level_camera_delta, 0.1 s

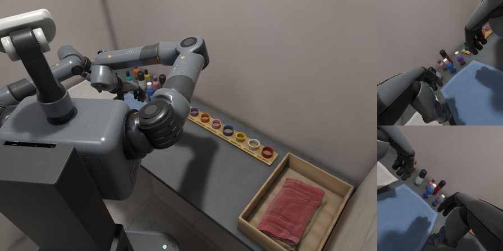R -277 783 899, 1 100 0, 61 -1 79, 57, tips 17 10 124, 27 84 125, 6 84 125, -16 84 121. L -403 783 1014, 1 100 0, -75 0 -66, 58, tips 17 -9 124, 27 -84 125, 6 -84 125, -16 -84 121. Base. Camera 933, -3 72 69, 100 4 0

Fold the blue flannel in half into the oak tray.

R501518500500500500501t500500500i500500500m500500500r500500500 L501518500500500500501t500500500i500499500m500500500r500500500 B500500500
